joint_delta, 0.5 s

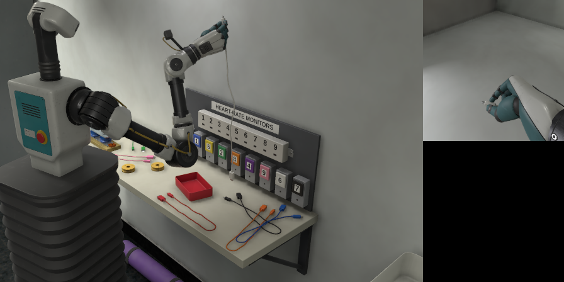R joints 42 27 131 -28 -65 112, 432 -378 1560, 92 6 40, -6 -95 29, 0, tips 16 37 124, 16 57 125, 6 45 62, -10 43 56, -22 42 50. Torso joints 445. Base. Camera -957 -1168 1829, 79 47 -41, 52 -86 1

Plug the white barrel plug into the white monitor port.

R501471516624577497501t503530486i506470484m500500500r500500500l500500500 B500500500
